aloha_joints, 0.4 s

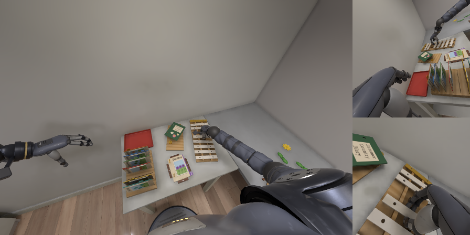R joints 11 39 -28 83 13 -49 48, 531 -367 30, 0 0 -100, 95 -30 0, 18, tips 15 31 125, 24 63 125, 7 63 125, -10 41 60, -21 40 54. L joints 43 75 -54 97 122 -53 -56, 484 314 281, 0 -24 -97, -51 84 -21, 96, tips 15 12 123, 21 -106 124, 4 -106 125, -13 -107 122, -28 -104 102. Torso joints 911. Base. Camera 126 -25 771, 64 -21 -74, -31 -95 0
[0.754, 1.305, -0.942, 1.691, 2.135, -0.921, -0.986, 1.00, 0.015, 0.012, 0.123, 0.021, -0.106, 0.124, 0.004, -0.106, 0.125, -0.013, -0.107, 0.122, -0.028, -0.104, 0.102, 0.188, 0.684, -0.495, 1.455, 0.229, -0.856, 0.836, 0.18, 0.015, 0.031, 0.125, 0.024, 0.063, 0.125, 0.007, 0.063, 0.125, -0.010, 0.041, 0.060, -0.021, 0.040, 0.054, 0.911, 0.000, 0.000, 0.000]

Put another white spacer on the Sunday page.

[0.754, 1.305, -0.942, 1.691, 2.135, -0.921, -0.986, 1.00, 0.015, 0.012, 0.123, 0.021, -0.106, 0.124, 0.004, -0.106, 0.125, -0.013, -0.107, 0.122, -0.028, -0.104, 0.102, 0.166, 0.783, -0.514, 1.640, 0.344, -0.898, 0.738, 0.03, 0.016, 0.038, 0.123, 0.023, 0.060, 0.124, 0.007, 0.060, 0.124, -0.010, 0.041, 0.060, -0.021, 0.040, 0.054, 0.911, 0.000, 0.000, 0.000]
